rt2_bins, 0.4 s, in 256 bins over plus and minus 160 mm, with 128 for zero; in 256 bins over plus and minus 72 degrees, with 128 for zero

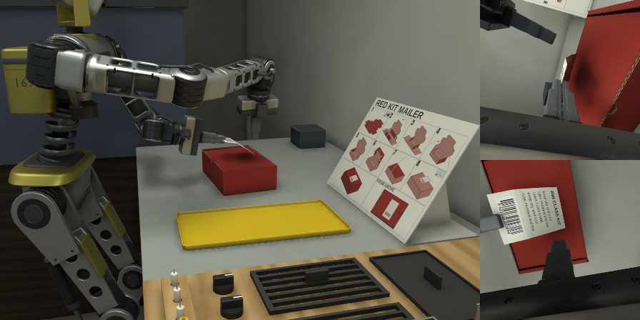R 516 83 158, -7 22 -97, 96 29 0, 0. L 413 112 140, 94 28 -20, -19 -6 -98, 0. Base. Camera 426 -1219 465, 3 96 -28, 100 -4 -1

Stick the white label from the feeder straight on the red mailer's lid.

0 124 142 120 128 128 128 255 127 127 119 128 128 128 255 128 128 128
